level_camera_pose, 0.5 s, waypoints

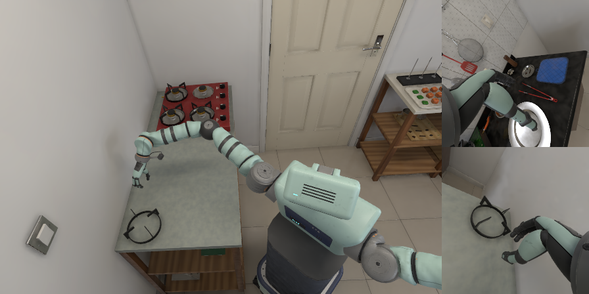R -450 954 690, 0 100 0, -57 0 -82, 33, tips 13 16 105, 20 62 106, 6 61 105. L 338 733 -75, 0 100 0, 50 0 86, 81, tips 13 10 103, 18 -89 104, 3 -90 105. Base. Camera 1118, -7 73 68, 100 9 0
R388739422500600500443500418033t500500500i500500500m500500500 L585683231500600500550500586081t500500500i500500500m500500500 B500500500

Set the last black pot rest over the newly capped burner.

R375756395500600500428500431021t500505500i500494500m500496500
